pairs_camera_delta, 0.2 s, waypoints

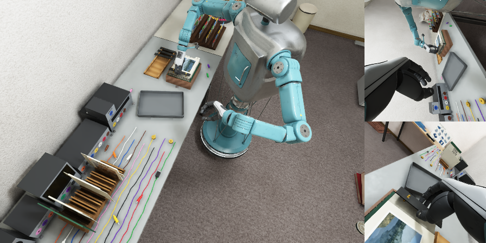R -17 -333 1415, -4 55 84, -39 76 -52, 18, tips 14 30 124, 24 62 125, 6 63 125. L 103 -31 1001, -72 28 64, 4 93 -36, 15, tips 15 -32 124, 23 -62 125, 7 -62 125. Base. Camera 1110, 5 -55 -83

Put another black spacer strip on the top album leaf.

R: position x=+1 y=+0 z=+1 grip=-15 thumb thumb_x=+1 thumb_y=+9 thumb_z=-2 index index_x=-1 index_y=-5 index_z=-1 middle middle_x=+0 middle_y=-4 middle_z=-1 | L: position x=+0 y=+0 z=+0 grip=-1 thumb thumb_x=+0 thumb_y=+0 thumb_z=+0 index index_x=+0 index_y=+0 index_z=+0 middle middle_x=+0 middle_y=+0 middle_z=+0 | base forward=+0 left=+0 turn_left=+0.0
